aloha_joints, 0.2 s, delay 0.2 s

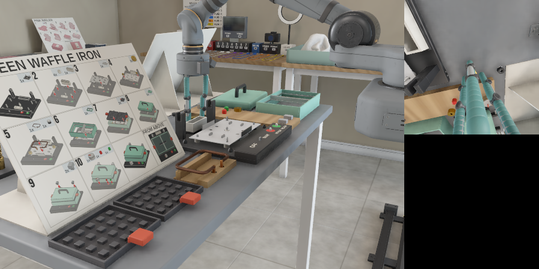R joints 19 -17 55 73 -16 61 -139, 670 -63 15, 0 0 -100, 86 51 0, 41. Torso joints 711. Base. Camera 43 1014 355, 46 -83 -31, -88 -48 0
[0.328, -0.301, 0.958, 1.269, -0.288, 1.069, -2.419, 0.32, 0.711, 0.000, 0.000, 0.000]

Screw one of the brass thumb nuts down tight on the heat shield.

[0.328, -0.300, 0.959, 1.266, -0.289, 1.072, -2.420, 0.11, 0.711, 0.000, 0.000, 0.000]
